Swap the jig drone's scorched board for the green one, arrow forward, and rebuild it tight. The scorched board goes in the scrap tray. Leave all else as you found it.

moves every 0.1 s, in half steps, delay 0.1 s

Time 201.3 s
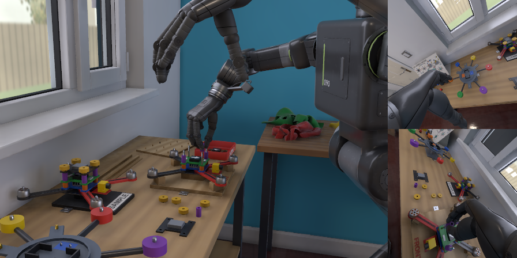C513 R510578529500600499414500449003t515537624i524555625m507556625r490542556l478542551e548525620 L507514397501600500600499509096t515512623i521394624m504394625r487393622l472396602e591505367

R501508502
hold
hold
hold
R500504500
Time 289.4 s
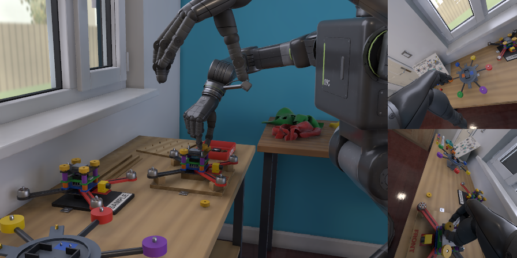C513 R510577529500600500436500423011t515526624i516558627m507545563r489543556l478542551e551523622 L507514397501600500600499509096t515512623i521394624m504394625r487393622l472396602e591505367

R500500500t503518495
R497500495
R496502493
R498504497
R500508500
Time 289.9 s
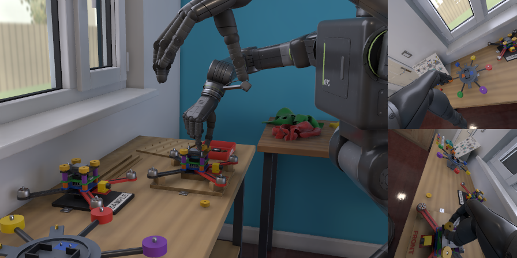C513 R509577528500600500436500423011t517526624i516558627m507545563r489543556l478542551e550524621 L507514397501600500600499509096t515512623i521394624m504394625r487393622l472396602e591505367

R501508502
R501508502
R501508502
R501510502
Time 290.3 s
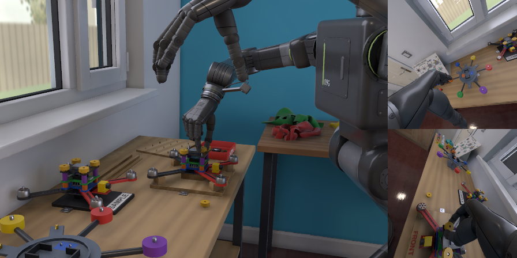C513 R509579528500600500436500423011t517526624i516558627m507545563r489543556l478542551e550525621 L507514397501600500600499509096t515512623i521394624m504394625r487393622l472396602e591505367

R501510502
R501508502500514500500e502518496
R502504499500552500500e498548485
R502500499500590500500
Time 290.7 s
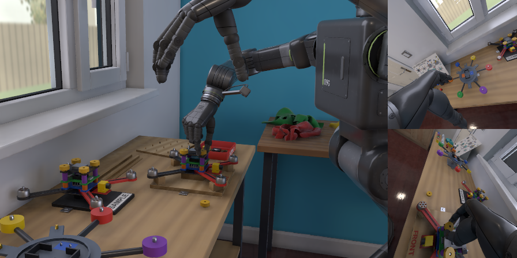C513 R509581528500600500434500425011t517526624i516558627m507545563r489543556l478542551e550526621 L507514397501600500600499509096t515512623i521394624m504394625r487393622l472396602e591505367

R502500499500612500500
R500498500500472500500e507482512
hold
hold
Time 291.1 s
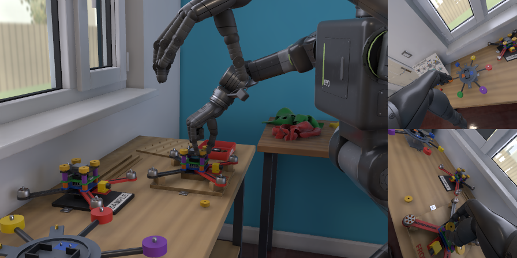C513 R509582528502600501408502462010t514526624i515559627m507545563r489543556l478542551e547535615 L507514397501600500600499509096t515512623i521394624m504394625r487393622l472396602e591505367

hold
R501498502t499518495
hold
Rt499511498i502489497
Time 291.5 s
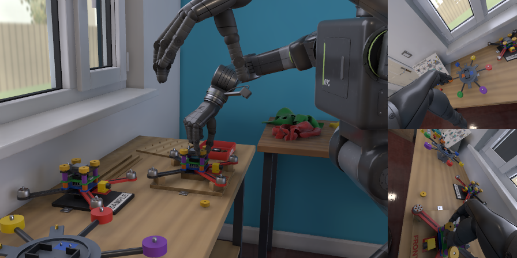C513 R509581528501600500423501436010t518526624i515558627m507545563r489543556l478542551e550530619 L507514397501600500600499509096t515512623i521394624m504394625r487393622l472396602e591505367

Rt500502500i500498500
R501498502500502500500t501499500i500501500
R501498502500508500500t501499500i500501500
R493500504500514500500t500498499i500501499
R476500514498522501500t500498499i500502499
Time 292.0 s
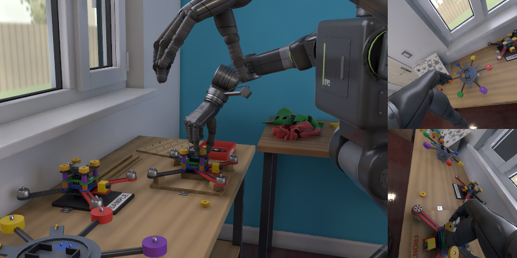C513 R509581528501600501422501438013t518524625i515561627m507545563r489543556l478542551e550530619 L507514397501600500600499509096t515512623i521394624m504394625r487393622l472396602e591505367

R472500507499524503500t499494500i499508499m500500502r500499502l500499502
R500498468t497496500i499509499m500500504r501497504l500499503
R536498445i500506499m500499504r500498506l501498506
R562498472500500500500t498504500i500502500m500499507r500499504l501499503
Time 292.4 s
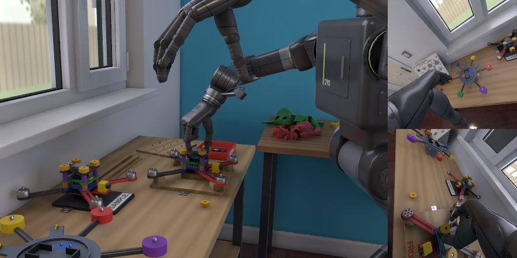C513 R506581528500600500414500449026t516514625i515567626m507545565r490541558l478541552e548532617 L507514397500600500600500509096t515512623i521394624m504394625r487393622l472396602e591505367

R553498525t499504500
R514498570t500504500i500499500m500501504r500500502l500500502
R471500571t501505500m500500502 L503496505
R439500534t501505500m499500502r500500502e503478510
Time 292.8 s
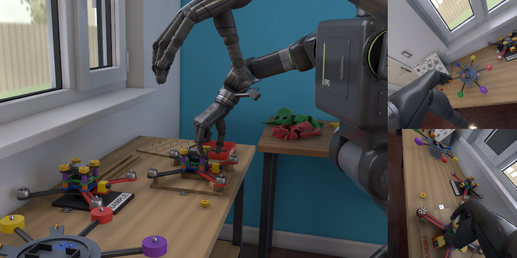C513 R514581530500600499414499448025t515520624i516576627m507544572r490540563l478540557e553531622 L507514396501600501600499509096t515512623i521394624m504394625r487393622l472396602e591505367

R446502482t500505500i499489498r500500502l500500502e464500472
R485498433i500496499m500500501r500500502e442522446
R531500429i500499500m500500501l501500501e456530451
R562496467t506506500e493516488
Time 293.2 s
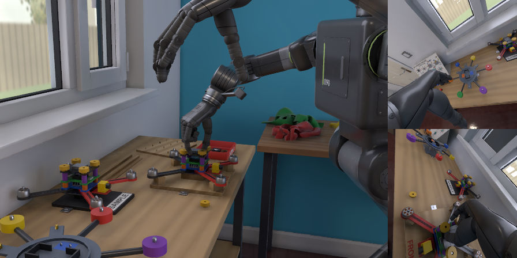C513 R507582527500600501414501449024t507516625i515567625m506543574r490540566l478540559e546533615 L507514397501600500600499509096t515512623i521394624m504394625r487393622l472396602e591505367

R553496521t508511499l501499501
R516498569t502503499
R471500571
R437500535t499499500
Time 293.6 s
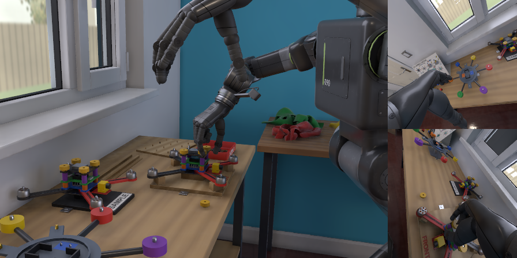C513 R514581529500600499415499448018t516526624i517575627m506543574r490540566l479539560e553531621 L508514396500600501600499509096t515512623i521394624m504394625r487393622l472396602e591505367

R444502486i499490498
R486498434
R531498429i500499500
R564498466e490512487
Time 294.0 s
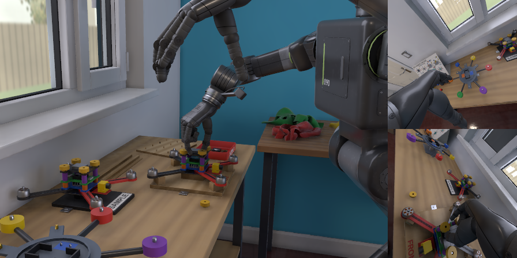C513 R507582527500600501414501449024t507517624i515567625m506543574r490540566l479539560e546534615 L507514397501600500600499509096t515512623i521394624m504394625r487393622l472396602e591505367

R555496520t508511500
R514498570t502504500
R470500572t500501500
R437502535t499499500i499499500
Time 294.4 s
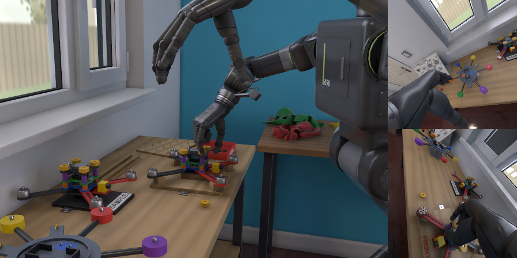C513 R514581529500600499415499448017t516526624i517574626m506543574r490540566l479539560e553531622 L508514396500600501600499509096t515512623i521394624m504394625r487393622l472396602e591505367

R446502485i498490499
R486498434
R530498430i500499500
R564498466
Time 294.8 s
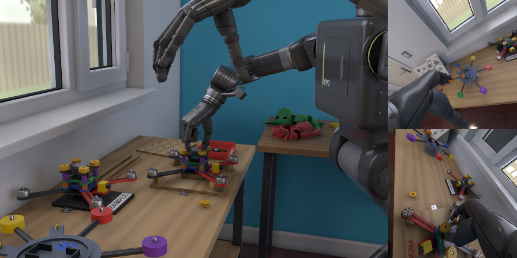C513 R507582527500600501414501449023t507517625i515567626m506543574r490540566l479539560e546534615 L507514397501600500600499509096t515512623i521394624m504394625r487393622l472396602e591505367

R555496520t508511499e527492528
R516498569t503504500e554466559
R470498572t501501500
R437500535t499499500
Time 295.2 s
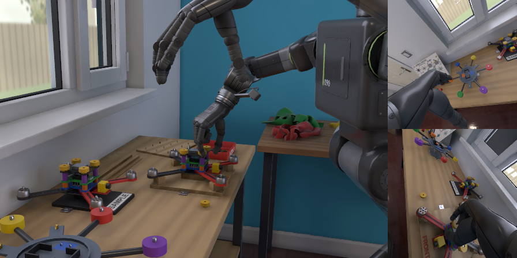C513 R514581529500600499415499448018t516526624i517575627m506543574r490540566l479539560e553530622 L508514396500600501600499509096t515512623i521394624m504394625r487393622l472396602e591505367

R446502485i499490498
R486500434
R531498429i500499500
R564498466t506506500i500501500
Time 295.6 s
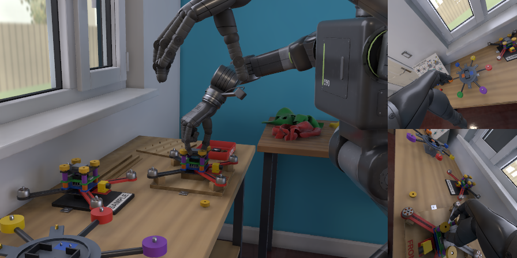C513 R507582527500600501414501449023t507517624i515567625m506543574r490540566l479539560e546534615 L507514397501600500600499509096t515512623i521394624m504394625r487393622l472396602e591505367

R555496520t509511499
R514500570t502504500
R470500572t500501500e545460551
R437500535t499499500e503478510
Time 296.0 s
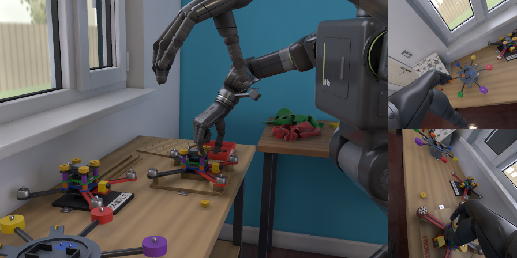C513 R515581528500600500414500449015t516526624i516570625m506543574r490540566l479539560e551533620 L507514396501600501600499509096t515512623i521394624m504394625r487393622l472396602e591505367

R444502486i499490499e465502471
R488500433i499496500
R521498424i500499500
R526496444
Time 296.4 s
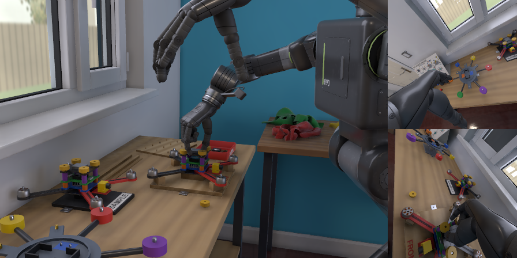C513 R507582527500600501414501449024t507517624i515568626m506543574r490540566l479539560e546533615 L507514397501600500600499509096t515512623i521394624m504394625r487393622l472396602e591505367

Rt508512500
Rt502505500
Rt500501500i499500500
hold
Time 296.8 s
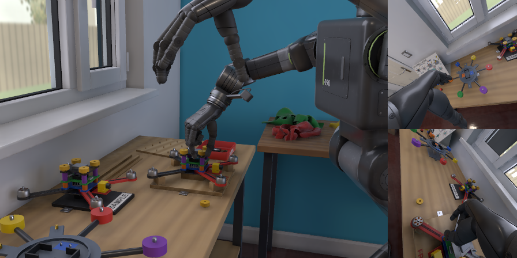C513 R509581521500600500414500449014t516526625i516568625m506543574r490540566l479539560e544534612 L507514396501600500600499509096t515512623i521394624m504394625r487393622l472396602e591505367

hold
R503498501
hold
hold
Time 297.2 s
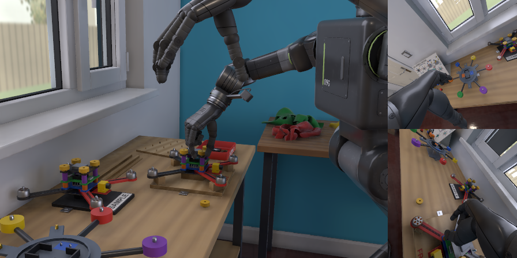C513 R509581521500600500414500449015t515526624i515568625m506543574r490540566l479539560e544534612 L507514397501600500600499509096t515512623i521394624m504394625r487393622l472396602e591505367

R501500502
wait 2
R530498520
R550498540
R528498567
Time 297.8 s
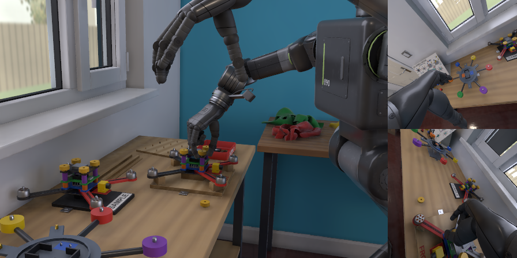C513 R514582525500600500414500449015t515526624i515568625m506543574r490540566l479539560e547534616 L507514396501600500600499509096t515512623i521394624m504394625r487393622l472396602e591505367

R483498576
R444500543
R431502507i499490499e475492484
R470500448i500494499
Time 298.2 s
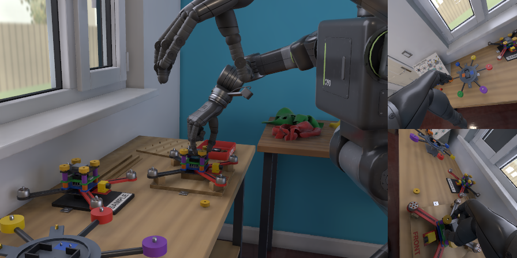C513 R507582532500600500414500449015t515526624i515569626m506543574r490540566l479539560e551530621 L508514397500600500600500509096t515512623i521394624m504394625r487393622l472396602e591505367

R518498426i500499500
R557496454
R564494500t509510500
R530498557
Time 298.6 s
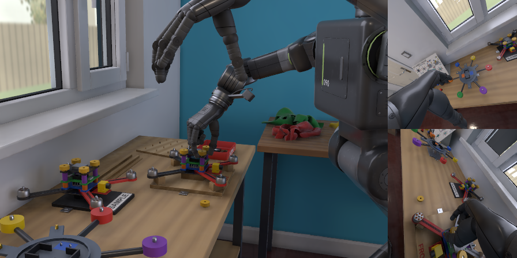C513 R514581525500600500414500449016t515525625i515568626m506543574r490540566l479539560e547534616 L507514396501600500600499509096t515512623i521394624m504394625r487393622l472396602e591505367

R483500576t501501500
R445500545
R434502505t499499500i498491498
R471498445i499494499e445514451
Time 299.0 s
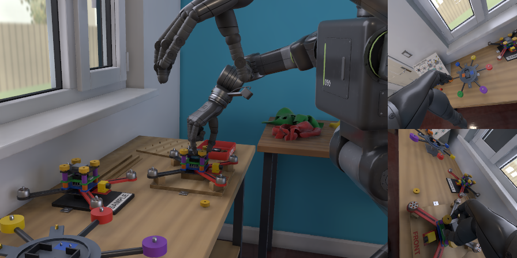C513 R509582533500600500414500449016t516526625i515570626m506543574r490540566l479539560e553530622 L508514396500600500600500509096t515512623i521394624m504394625r487393622l472396602e591505367

R518498426i500498500
R555498455
R563496501t509511499i500501500
R528498558t503505499i500501500
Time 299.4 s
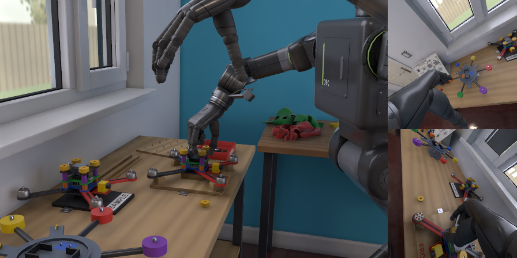C513 R514582525500600500414500449016t515525625i515568626m506543574r490540566l479539560e547533616 L507514396501600500600499509096t515512623i521394624m504394625r487393622l472396602e591505367

R483498576t501501500
R448500546i500499500
R435502502
R471500445t499500500i499494499
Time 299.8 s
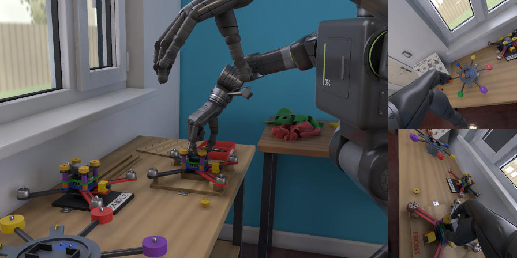C513 R507582532500600500414500449015t515526625i515569626m506543574r490540566l479539560e551530621 L507514397500600500600500509096t515512623i521394624m504394625r487393622l472396602e591505367

R517498424i499499500e445524444
R557498454t503503500
R564496503t510511500
R528498558t504505499
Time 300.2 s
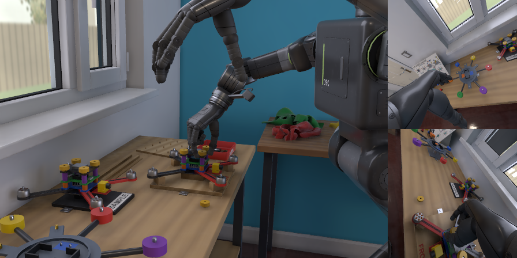C513 R514582525500600500414500449016t515525625i515569626m506543574r490540566l479539560e547533616 L507514396501600500600499509096t515512623i521394624m504394625r487393622l472396602e591505367

R484498578t500501500
R446498547
R436502504t499499500i499490498
R473500444
